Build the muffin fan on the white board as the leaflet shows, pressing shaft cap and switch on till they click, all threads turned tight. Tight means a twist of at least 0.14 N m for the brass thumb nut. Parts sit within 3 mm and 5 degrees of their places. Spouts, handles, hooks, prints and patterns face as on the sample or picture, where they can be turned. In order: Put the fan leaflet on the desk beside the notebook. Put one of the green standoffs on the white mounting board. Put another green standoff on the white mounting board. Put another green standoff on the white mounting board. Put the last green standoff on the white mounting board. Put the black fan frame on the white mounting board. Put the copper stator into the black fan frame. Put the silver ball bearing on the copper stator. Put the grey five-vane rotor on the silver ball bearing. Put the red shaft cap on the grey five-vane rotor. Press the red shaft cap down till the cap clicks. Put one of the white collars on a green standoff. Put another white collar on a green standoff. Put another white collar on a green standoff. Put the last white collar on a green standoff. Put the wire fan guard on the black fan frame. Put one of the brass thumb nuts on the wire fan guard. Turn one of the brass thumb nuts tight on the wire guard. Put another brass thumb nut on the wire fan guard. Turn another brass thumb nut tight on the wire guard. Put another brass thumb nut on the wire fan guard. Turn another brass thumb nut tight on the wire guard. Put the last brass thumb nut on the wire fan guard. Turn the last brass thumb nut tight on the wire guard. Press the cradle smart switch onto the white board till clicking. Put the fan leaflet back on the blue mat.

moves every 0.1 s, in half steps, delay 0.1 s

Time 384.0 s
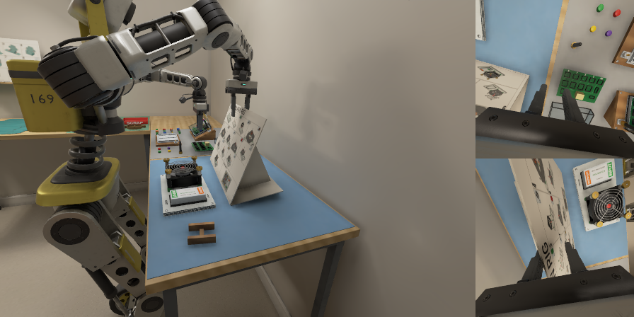C521 R506535463498600496404497472040e486472397 L455563522500600500464500593031e386500539

R526512517522500506500
R524512516519500505500
R525512514519502505500
R525512514519502505500
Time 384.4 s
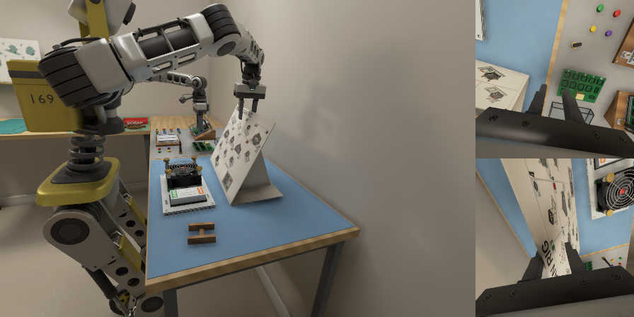C521 R513538467493599514404497472040e491478392 L455563522500600500464500593031e386500539

R525510514519500505500
R518500512515500505500
R511486506510500503500
R505458502505500502500
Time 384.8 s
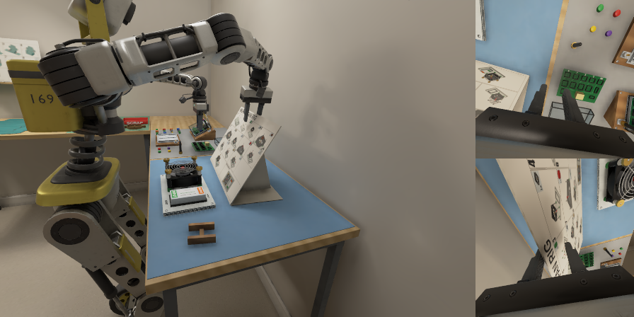C521 R517540469490596525404497472040e493481390 L455563522500600500464500593031e386500539

R501428502
R490412497
R472416490
R453434480
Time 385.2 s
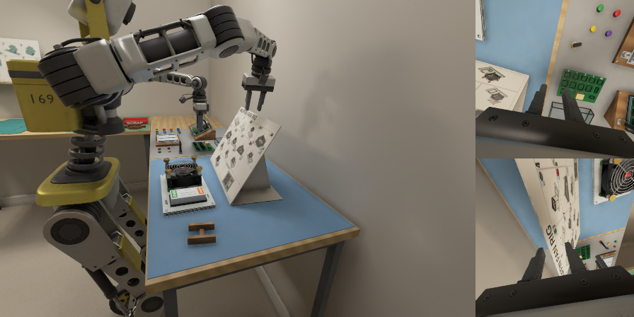C521 R517526469489595528404497472040e491476389 L455563522500600500464500593031e386500539

R433458473
R434476475
R451488481
R474494489
